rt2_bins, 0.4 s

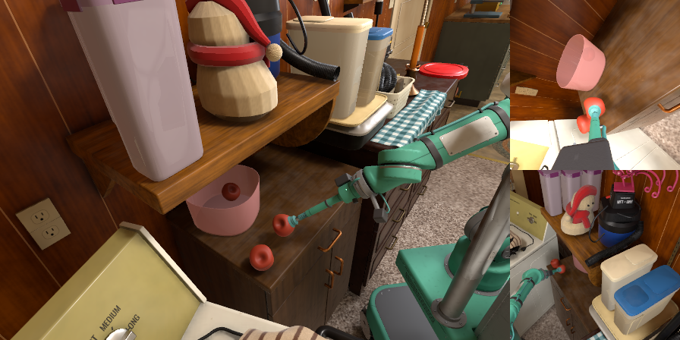R 87 594 87, 20 76 -62, 35 -65 -68, 0. Camera -486 692 668, 82 -2 -57, -8 -99 -8

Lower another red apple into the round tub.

0 136 137 152 138 125 121 255
